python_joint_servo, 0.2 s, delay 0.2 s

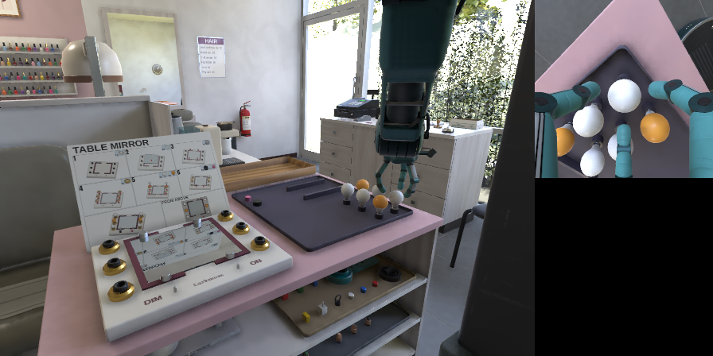R joints 52 38 60 -12 -60 -161, 412 -463 86, -1 0 -100, -36 93 0, 64, tips 0 -39 152, 35 20 152, -35 20 152. Torso joints 790. Base. Camera -177 359 427, 82 -48 -30, -51 -86 -2
arm.servo_j([0.911, 0.663, 1.044, -0.218, -1.043, -2.810])
arm.gripper.move(0.064)
arm.move_thumb(0.000, -0.039, 0.152)
arm.move_index(0.035, 0.020, 0.152)
arm.move_middle(-0.035, 0.020, 0.152)
torso.move(0.790)
base.move(0.000, 0.000, 0.000)

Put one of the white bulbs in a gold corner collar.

arm.servo_j([0.910, 0.668, 0.950, -0.231, -0.953, -2.785])
arm.gripper.move(0.050)
arm.move_thumb(0.000, -0.031, 0.152)
arm.move_index(0.029, 0.017, 0.152)
arm.move_middle(-0.029, 0.017, 0.152)
